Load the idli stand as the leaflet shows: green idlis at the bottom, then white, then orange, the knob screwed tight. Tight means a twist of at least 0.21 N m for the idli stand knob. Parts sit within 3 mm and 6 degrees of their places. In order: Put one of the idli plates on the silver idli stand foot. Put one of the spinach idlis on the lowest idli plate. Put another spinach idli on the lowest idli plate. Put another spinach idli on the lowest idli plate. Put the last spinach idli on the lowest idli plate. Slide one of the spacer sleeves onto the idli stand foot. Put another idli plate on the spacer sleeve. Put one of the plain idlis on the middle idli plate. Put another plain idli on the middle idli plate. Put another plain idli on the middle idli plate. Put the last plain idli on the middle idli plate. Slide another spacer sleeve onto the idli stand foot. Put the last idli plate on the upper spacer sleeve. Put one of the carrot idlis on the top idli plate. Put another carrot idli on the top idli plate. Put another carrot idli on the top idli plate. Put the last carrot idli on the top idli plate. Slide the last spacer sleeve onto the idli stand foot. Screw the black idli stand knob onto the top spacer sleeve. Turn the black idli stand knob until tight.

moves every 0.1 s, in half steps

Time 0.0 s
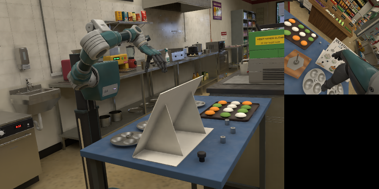C512 R519539582500600500583500444096t515488623i521606624m504606625r487607622l472604602e454500526

R499500504
Rm500498500
Ri498500500m500481499r500489501l500498501
Ri496500500m500456485r500458494l502476507
Ri495500500m502446462r502437467l506446496
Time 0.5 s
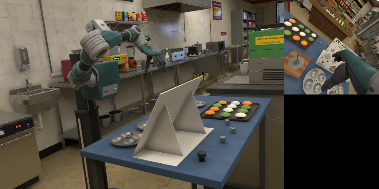C512 R519539582500600500583500444091t515488623i519605624m504582622r487589622l472597606e454500526

Rm502460457r503451448l507440468
Ri498500500m502484470l505463455
Rl501490466
Rm500499494l500500486
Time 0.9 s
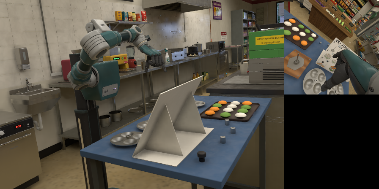C512 R519539582500600500583500444072t515488623i515605624m506544579r490540571l479538566e454500526

Ri500499500m500500496r500501495l500501494
R494508495t500506501i500494501m500500497
R485522483t500511501i500489501
R473540466501498498500t500512501i500486498r500500499
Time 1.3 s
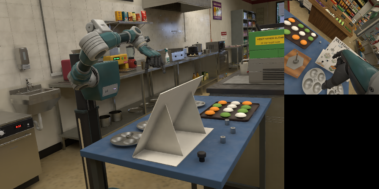C512 R517541580500600500583500444062t515494624i515598625m506544575r490541566l479539560e452502524

R463554454506496495500t500511499i500486492
R455564443512494494500t500511493i500486484
R454570435512494494500t500513485i500489486
R458572433513494493500t500510484i501490491
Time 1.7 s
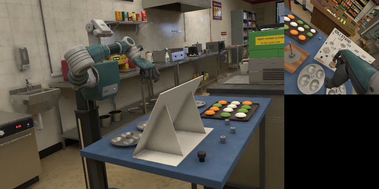C512 R510552570504600506585500447039t516508620i516580613m506544575r490540566l479539560e436516511

R461572432516492492500t501508489i502491497
R462572431516492492500t501510495i500496499
R461574430516492489500t500503500i500499500
R458574433516492489500t500502499i501496499m500500499r500500499l500500499
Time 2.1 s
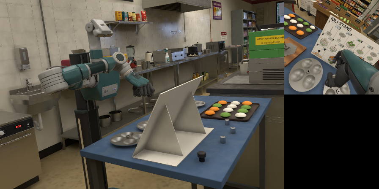C512 R501568554509598518588501452022t517521607i517571607m506544574r490540566l479539560e408534505

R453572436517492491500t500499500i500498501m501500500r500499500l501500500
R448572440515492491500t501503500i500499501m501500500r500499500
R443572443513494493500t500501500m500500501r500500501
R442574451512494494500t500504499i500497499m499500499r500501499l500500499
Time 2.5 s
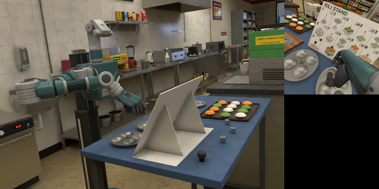C512 R489586539514594532591500458019t517522607i517569608m507544574r490540566l479539560e380542512

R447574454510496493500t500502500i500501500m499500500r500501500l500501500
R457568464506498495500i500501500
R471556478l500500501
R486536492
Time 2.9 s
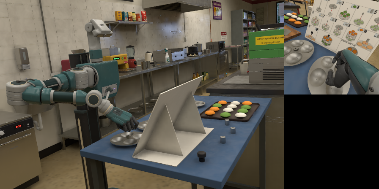C512 R480601531517591537592499460017t517524607i517569608m506544574r490541566l479539560e368543518

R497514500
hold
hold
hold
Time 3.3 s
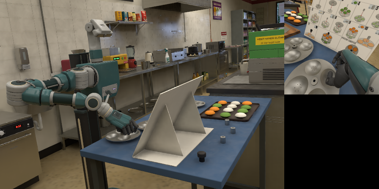C512 R480603531517591537592500460017t517524607i517569608m506544574r490541566l479539560e368543518

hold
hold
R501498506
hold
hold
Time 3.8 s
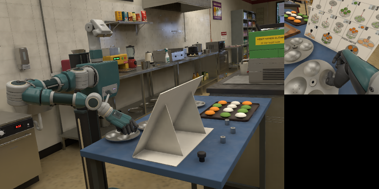C512 R480603531517591537592500460017t517524607i517569608m506544574r490541566l479539560e368543518

R498498506500498500500
R490500520500494500500
R480500535500490500500
R474500551500484500500
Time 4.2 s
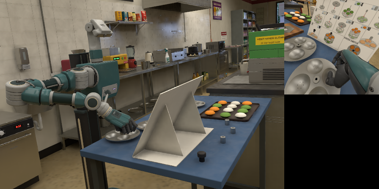C512 R478603535515591538593500464017t517524607i517569608m506544574r490541566l479539560e367542519

R472498556500478500500
R471500554500480500500
R476500545500486500500e480502513
R486500527
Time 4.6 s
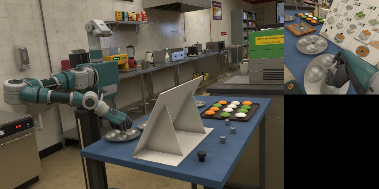C512 R471603545510591539597499476017t517524607i517569608m506544574r490541566l479539560e363542522

R497498510500498500500
hold
hold
R500500503
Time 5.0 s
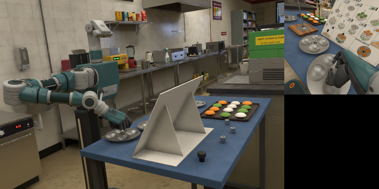C512 R471603546510591539597499477017t517524607i517569608m506544574r490541566l479539560e362542522

hold
hold
R500502503
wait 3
R499514504
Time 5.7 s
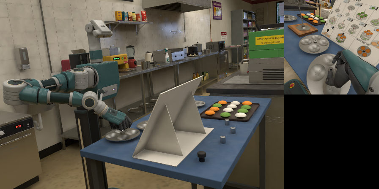C512 R471603546510591539597499477017t517524607i517569608m506544574r490541566l479539560e363542522

R499530504
R500534503
R500526503
R499514504
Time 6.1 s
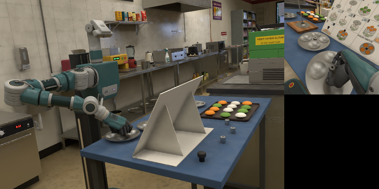C512 R471609546510591540597499477017t517524607i517569608m506544574r490541566l479539560e364542521

hold
R500500503
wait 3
Rt501505500i501495500
hold
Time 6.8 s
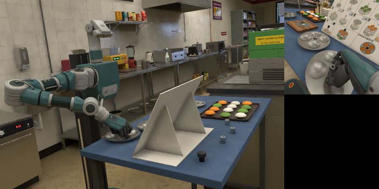C512 R471610546510591539597499477014t517527607i518567608m506544574r490541566l479539560e364543521

Ri500495500
Ri500495500
Rt500501500i500495500
Rt500502500i501497500
Rt499500499i500499499
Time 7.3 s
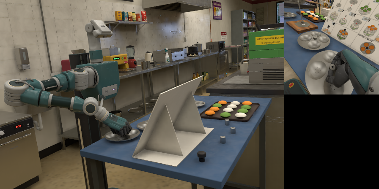C512 R471610546510591539597499477009t518530607i518562609m506544574r490541566l479539560e364543521

Rt500502498i501496498m500500499r500500499l500500499
Rt500506497i501492496m500500497r500500497l500500497
Rt501509496i502491495l501500497
R500492503t501508497m500500497r500500497
R500480503t501509496i502490495m500500497r500500497l501501497
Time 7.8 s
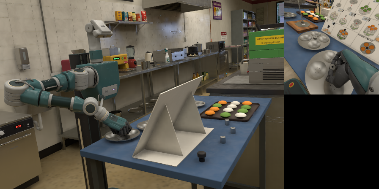C512 R471610546510591540597500477007t518531606i519562608m506544571r490541563l479539557e364542521

R500470503m501500497
R500462503m501500497r500500497l500500498
R500466503i501489495m500500497r500500497l500500498
hold
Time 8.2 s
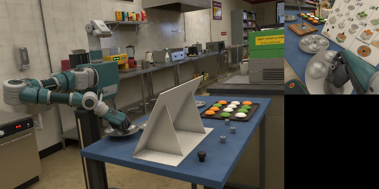C512 R471603546510591539597499477007t518531606i518562608m507544567r491540559l479540554e362542522

R500496503m500500497r499501497l500501498
hold
R500498503
R510492507m500501498r500501499l500501499
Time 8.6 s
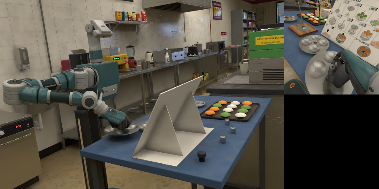C512 R471602546510591539597500477007t518531607i518562609m507544564r490541557l479541552e362542522

R525484517
R545472527
R563460536
R574454544500498500500e589504450
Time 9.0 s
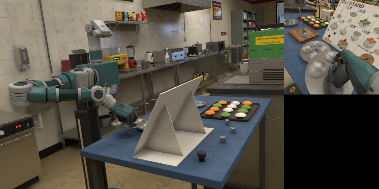C512 R482596552510591540597500478008t518531607i518562609m507545562r490542556l478542551e372544516

R579450548e601494451
R581446552e610488456
R577446557498500499500e614488467
R570446564500498497500e613486478
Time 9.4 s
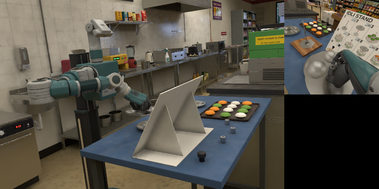C512 R499585563509591539598499479008t518531607i518562609m507545562r490542556l478542551e397542506

R562448573500498497500e614480487
R556450578e612474495
R555450580500500497500
R556452581500498497500
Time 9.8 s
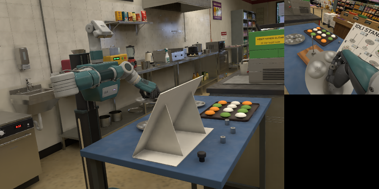C512 R510575578510591540598498479008t518531607i518562609m507545562r490542556l478542551e422537505

R563450579
R568456572
R572456568
R574460567500498497500e596466546
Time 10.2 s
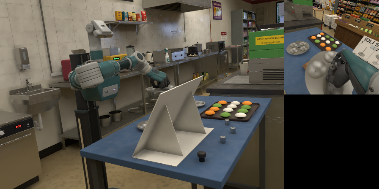C512 R527564595510591540598498480008t518531607i518562609m507545562r490542556l478542551e447530511

R577462567
R575476563
R567498557
R550516541
